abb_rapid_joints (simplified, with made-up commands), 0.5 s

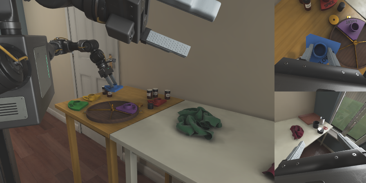R joints 21 131 2 140 -58 -23 -39, 431 -526 1238, 83 -41 -38, -23 -87 43, 110. L joints 117 85 -114 122 -61 1 -85, 454 447 932, 42 -27 -87, -54 -84 0, 46. Torso joints 674. Camera 280 -780 1237, 25 93 -28, 96 -27 -2
T_ROB_R: MoveAbsJ [21.4,130.6,1.6,140.0,-58.0,-23.3,-39.3], v10, fine, tool0;
T_ROB_R: g_MoveTo 110.0;
T_ROB_L: MoveAbsJ [116.6,85.3,-114.1,122.2,-61.1,0.8,-85.5], v10, fine, tool0;
T_ROB_L: g_MoveTo 46.5;
Set_torso [674.1];

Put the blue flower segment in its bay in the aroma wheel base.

T_ROB_R: MoveAbsJ [21.4,130.5,1.5,140.1,-58.0,-23.4,-39.3], v10, fine, tool0;
T_ROB_L: MoveAbsJ [120.6,83.6,-120.0,123.7,-59.3,10.7,-102.8], v150, fine, tool0;
T_ROB_L: g_MoveTo 42.8;
